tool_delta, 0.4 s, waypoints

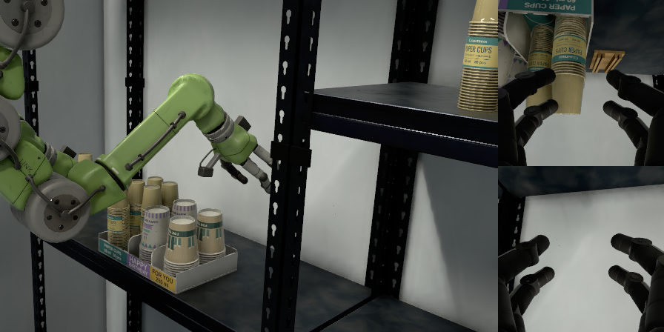R 40 310 1125, 54 69 48, -67 0 75, 60, tips 19 -38 147, 18 38 147, -18 38 147, -18 -38 147. L -327 399 1215, 51 65 57, -75 1 66, 49, tips 18 32 147, 18 -33 147, -18 -32 147, -18 33 147. Base. Camera 1215, 1 25 97, 100 -5 0

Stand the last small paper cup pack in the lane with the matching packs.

R500500500500500500501t500500500i500500500m500500500r500500500 L453583480478515474488t500494500i500507500m500505500r500493500 B500500500
